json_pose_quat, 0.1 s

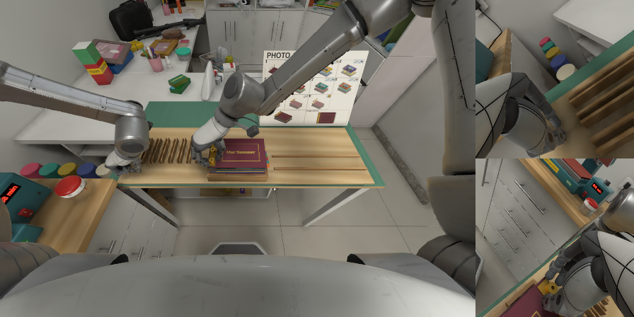R 418 85 113, 2 0 -100, -34 94 -1, 20, tips 16 32 134, 26 69 136, 6 69 135, -11 43 70. L 431 385 24, 0 0 -100, 0 -100 0, 0, tips 17 -41 133, 18 -62 134, 7 -47 79, -11 -44 69. Base. Head 0 55. Camera 126 0 538, 57 0 -82, 0 -100 0
{"right": {"position": [0.418, 0.085, 0.113], "rotation": [0.009, -0.175, 0.984, -0.002], "gripper": 0.020, "thumb": [0.016, 0.032, 0.134], "index": [0.026, 0.069, 0.136], "middle": [0.006, 0.069, 0.135], "ring": [-0.011, 0.043, 0.070]}, "left": {"position": [0.431, 0.385, 0.024], "rotation": [0.000, 1.000, 0.000, 0.002], "gripper": 0.000, "thumb": [0.017, -0.041, 0.133], "index": [0.018, -0.062, 0.134], "middle": [0.007, -0.047, 0.079], "ring": [-0.011, -0.044, 0.069]}, "base": [0.000, 0.000, 0.000], "head": [0.000, 0.959]}

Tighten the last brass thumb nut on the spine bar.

{"right": {"position": [0.420, 0.086, 0.112], "rotation": [0.000, -0.432, 0.902, 0.002], "gripper": 0.021, "thumb": [0.015, 0.033, 0.134], "ring": [-0.011, 0.043, 0.071]}, "left": {"position": [0.431, 0.386, 0.019], "rotation": [0.000, 1.000, 0.000, 0.000], "gripper": 0.003, "thumb": [0.017, -0.037, 0.134], "index": [0.017, -0.066, 0.135]}, "head": [-0.001, 0.958]}
